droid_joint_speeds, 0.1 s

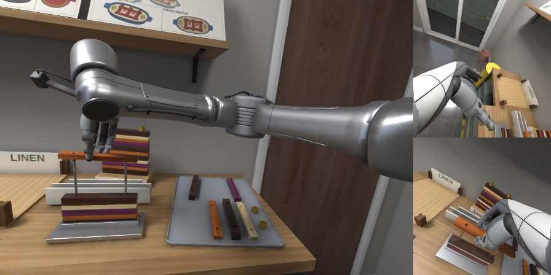R joints 80 37 -65 103 47 -103 112, 718 -62 220, 13 11 -99, 82 -57 4, 19, tips 15 32 134, 25 67 136, 7 67 135, -11 67 132. L joints 93 82 -59 125 -108 88 -22, 575 230 371, 64 -49 -59, -36 -87 33, 104, tips 9 10 133, 25 -112 135, 7 -113 135, -11 -113 131. Torso joints 717. Base. Camera 195 89 386, 66 -72 -21, -72 -69 9

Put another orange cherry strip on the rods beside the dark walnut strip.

[-0.03, -0.01, -0.01, 0.01, -0.03, 0.01, 0.01, 0.96, 0.000, 0.000, 0.000, 0.000, 0.000, 0.000, 0.000, 0.000, 0.000, 0.000, 0.000, 0.000, 0.00, 0.00, 0.00, 0.00, 0.00, 0.00, 0.00, 0.00, 0.000, 0.000, 0.000, 0.000, 0.000, 0.000, 0.000, 0.000, 0.000, 0.000, 0.000, 0.000, -0.001, 0.000, 0.000, 0.00]
